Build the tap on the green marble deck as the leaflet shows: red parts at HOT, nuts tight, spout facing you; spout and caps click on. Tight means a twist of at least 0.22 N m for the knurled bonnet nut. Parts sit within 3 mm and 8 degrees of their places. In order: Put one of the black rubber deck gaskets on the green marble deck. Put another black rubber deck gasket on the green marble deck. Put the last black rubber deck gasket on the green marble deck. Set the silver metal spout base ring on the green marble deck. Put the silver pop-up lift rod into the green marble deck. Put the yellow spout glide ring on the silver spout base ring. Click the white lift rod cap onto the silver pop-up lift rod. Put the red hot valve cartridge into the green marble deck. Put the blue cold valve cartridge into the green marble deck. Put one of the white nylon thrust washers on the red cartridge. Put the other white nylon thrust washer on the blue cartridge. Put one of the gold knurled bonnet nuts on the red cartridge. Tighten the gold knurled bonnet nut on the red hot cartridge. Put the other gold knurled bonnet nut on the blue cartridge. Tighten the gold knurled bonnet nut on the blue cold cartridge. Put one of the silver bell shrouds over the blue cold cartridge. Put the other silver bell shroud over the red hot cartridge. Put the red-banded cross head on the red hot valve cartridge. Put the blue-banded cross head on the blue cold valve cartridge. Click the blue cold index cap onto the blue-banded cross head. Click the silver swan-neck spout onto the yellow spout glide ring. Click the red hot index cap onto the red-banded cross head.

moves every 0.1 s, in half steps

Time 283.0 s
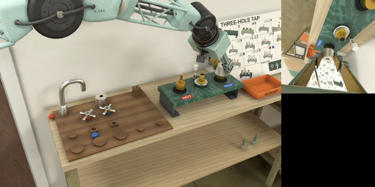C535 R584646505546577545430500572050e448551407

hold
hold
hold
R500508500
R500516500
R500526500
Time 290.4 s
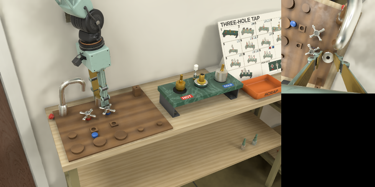C535 R458671486505600504443500582050e406494428

R504484500
R516466500
R531454499
R551442500
R569436501
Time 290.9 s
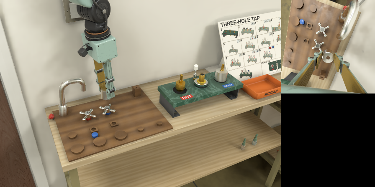C535 R465662486506600504443500582050e406490425

R582436499
R589440499
R593448499
R597454501
R599460500
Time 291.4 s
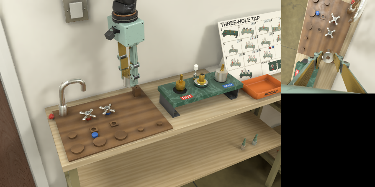C535 R491645486504600503443500582050e415492418

R602464500502498497500
R604468501502498497500
R602466500
R604468501
R602470500
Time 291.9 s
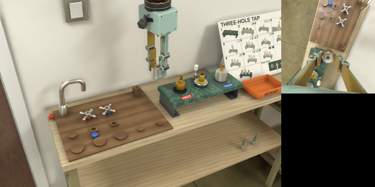C535 R518635486504600503442499582050e427507415

R595474500
R588478501
R575486502500498496500
R561498503
R538508502
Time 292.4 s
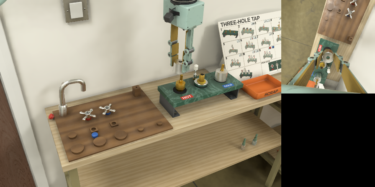C535 R537630486504600503441500581050e439531414

R519510499
R506508501
hold
hold
hold
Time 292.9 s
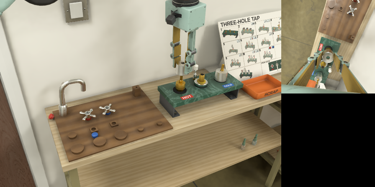C535 R539632486505600504441500581050e440535414

R500502500
R500504500
R500512500499500502500
R500520500
R500532500
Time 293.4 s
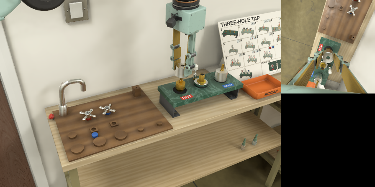C535 R540636486504600503441500581050e440538415

R500532500
R500536500
R500538500
R500530500
R502520501
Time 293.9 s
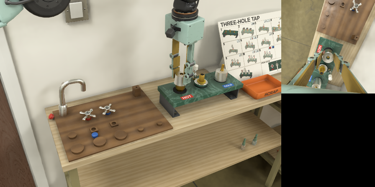C535 R539645486504600503441500581050e441542415

R500510500
R500506500
hold
hold
R500508500
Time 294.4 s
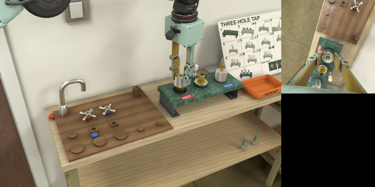C535 R539646486505600503441500581050e441542415

R500516500
R500524500
R500524500
R500520500
R500514500
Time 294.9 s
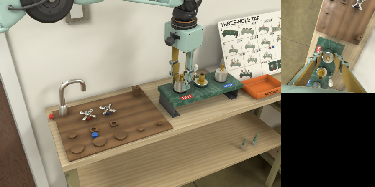C535 R539652486504600503441500581050e441545415

R500506500
R502504501
R500504500
hold
hold
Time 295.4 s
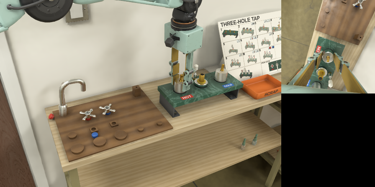C535 R540652486505600503441500581050e441545415

R500504500499500502510
hold
hold
hold
R500498500
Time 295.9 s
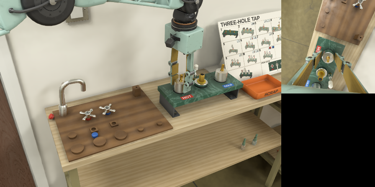C535 R539653486504600503441500581060e442547416

R500490500
R500480500500500500503
R496464500
R490450497500496500500
R474444494499490502500
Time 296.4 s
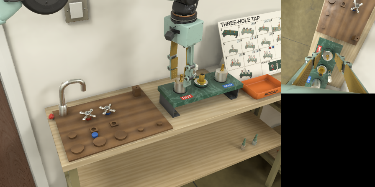C535 R538644485504600503440500580063e441540415

R455448490499482502500
R433468484496476502500
R417482479496474502500
R406492478495470504500
R400494476495466504500
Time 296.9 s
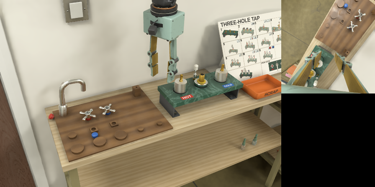C535 R518638480503600502422501563063e431510413

R396496476494466506500
R396498476494466506500
R396498476494466506500
R396500476494466506500
R399502475493466508500
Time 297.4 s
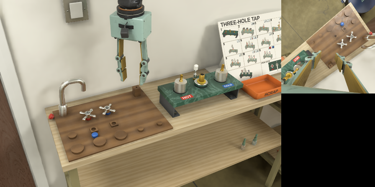C535 R489638474502600500406502535063e417486411

R399506475491464507500
R401516479492460505500
R404528478491456504500
R408542479491452504500
R413550479491448504500
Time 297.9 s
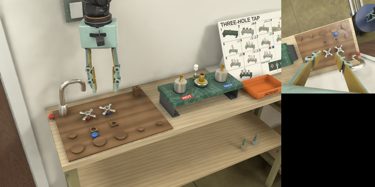C535 R463646467502600495400502494063e405476413

R417554479491448504500
R427556482492452502500
R441554486495462501500
R460546488495474501500
R481532493497486501500
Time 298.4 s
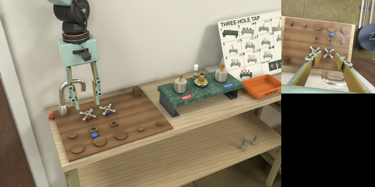C535 R448659463505599491409500459063e399478420

R492520498
R498508499
hold
hold
R501508498
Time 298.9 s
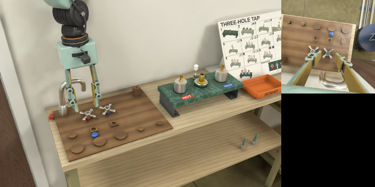C535 R447661463505599491409500458063e400479421

R501518498
R501530498
R502536497
R502534497
R501524498500500500500
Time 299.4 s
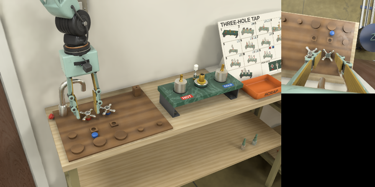C535 R448669462504599490409500459063e402484424

R500514500
R500508500
hold
R500500500
hold
R500500500500500500464
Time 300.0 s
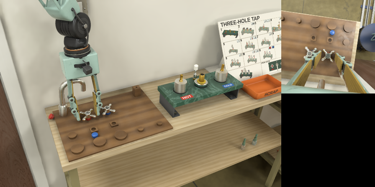C535 R448671462504599490409500459063e403486424

hold
hold
hold
hold
hold
R503492499
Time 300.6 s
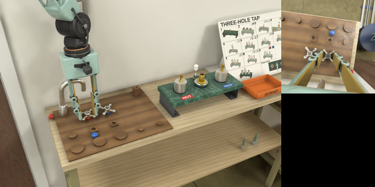C535 R448671462504599490409500459047e403486424

R504484500500498500500
R516470505500496500500
R532458509500492500500
R556452515499486502500
R575452519500482500500
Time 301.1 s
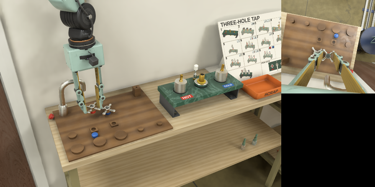C535 R455662464505599491412500453047e404482421

R589456522500478500500
R595460523501476498500
R599462526502476497500
R599464526502476497500
R599462526502476497500
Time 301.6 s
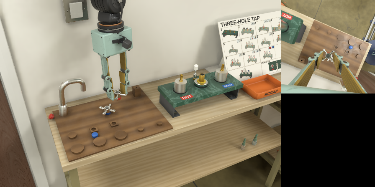C535 R480651471505600492424498435047e412488417

R599464526500476496500
R600466524500478496500
R599464526503478495500
R599464526503476495500
R599464526503476495500
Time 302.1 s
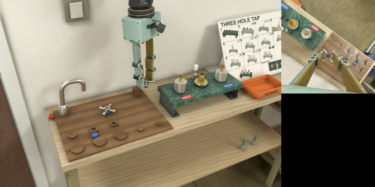C535 R506640477506600493440498420047e422499416

R600464527502476497500
R599466526502476497500
R589470522502478497500
R578476521503482495500
R569484520501484494500
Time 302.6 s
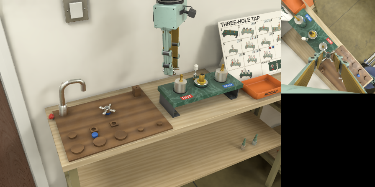C535 R530631484507600495458499409047e433521417

R558492516500486496500
R541504513500492496500
R522510506501496498500
R507508504
hold
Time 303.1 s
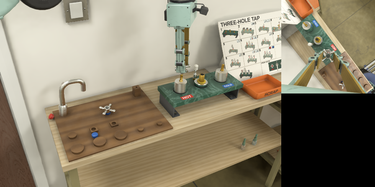C535 R540631486509600496465500406047e438539418

R499500502
R500500500501500498500
R500500500
hold
hold
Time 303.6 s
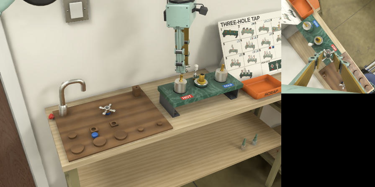C535 R540631486510599497465500406047e438536418

R500502500
R500502500
R499506502
R499510502
R500512500
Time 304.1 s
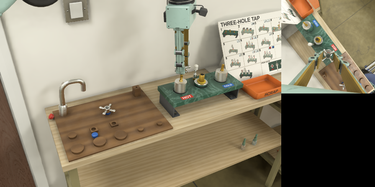C535 R539633486510599497465500406047e438537418

R500512500
R500508500
R500504500
R500500500
hold
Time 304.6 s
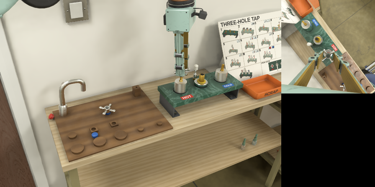C535 R539635486510599497465500406047e438538418

hold
hold
R500506500
R500514500
R500518500
R500516500
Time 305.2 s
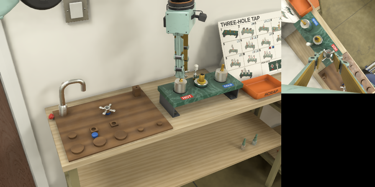C535 R539637486510599497465500406047e438539418

R500510500
R500506500
hold
hold
R500504500498500499519
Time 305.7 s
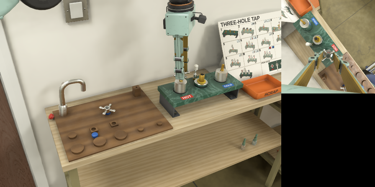C535 R539639486510599497465500406047e438539418

hold
hold
hold
hold
hold
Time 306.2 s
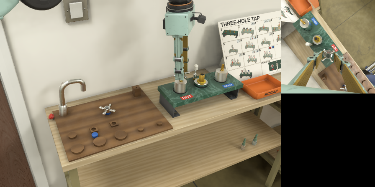C535 R539639486510599496465500406054e438539419

hold
R500498500
R500494500
R497488501
R491474499501500503518
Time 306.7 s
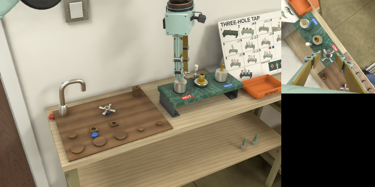C535 R539638486510599496465500406066e438538418

R481458496
R463446488501500505500
R439446481504500509500
R422460475505500515500
R407476469507500520500
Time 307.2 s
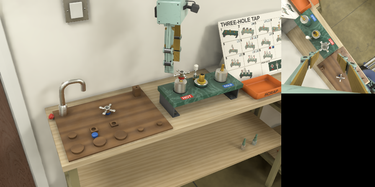C535 R530627483506600498465500406084e432514414

R399490466507500523500
R397500465508500526500
R403516468508500530500
R412536472509500533500
R425556474511500537500
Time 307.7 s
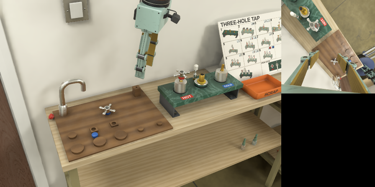C535 R503628475488599506465501406084e427495406

R433570477512500539500
R439584481512500542500
R441590482514500543500
R441588482515500541500
R443584483515500537500
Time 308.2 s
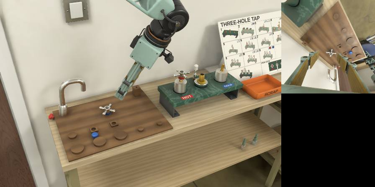C535 R484650469454587517465500406084e439511402

R449576488512500530500
R457562494509500524500
R469544498505500515500
R482528499
R490512501
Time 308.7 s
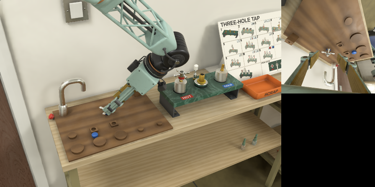C535 R474664467440577522465500406084e445525401

hold
R500502500
hold
hold
R495506501
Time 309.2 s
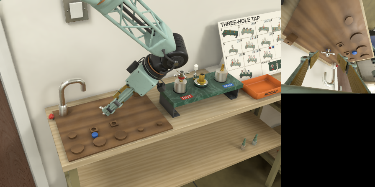C535 R473665467440577522465500406084e445526401

R489514503
R483524506
R479528508
R481524509
R484518507
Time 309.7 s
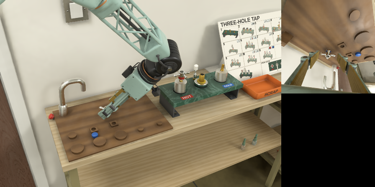C535 R469671469440577522465500406084e444528404

R491510504
R495506501
hold
hold
R502500501
R502500501500500500460
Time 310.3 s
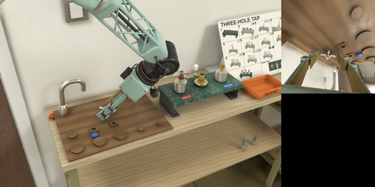C535 R468672469440577522465500406084e444528404

R500500500500500500460
R500500500500500500460
R500500500500500500460
R500500500500500500490
R500500500500500500490
R500500500500500500490
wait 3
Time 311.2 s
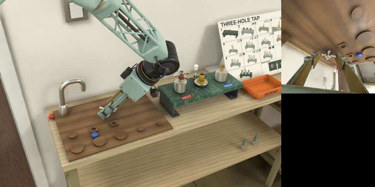C535 R468672469440577522465500406068e444528404

hold
R500492500
R503482502500504500500
R514462504500510500500
R527446509500520500500
R545432515502532501500
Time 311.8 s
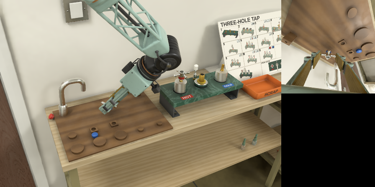C535 R471665470442577527458499409068e444522402

R559422518502542501500
R568418519502550501500
R570418523503552499500
R574418525501554498500
R576420524501554498500
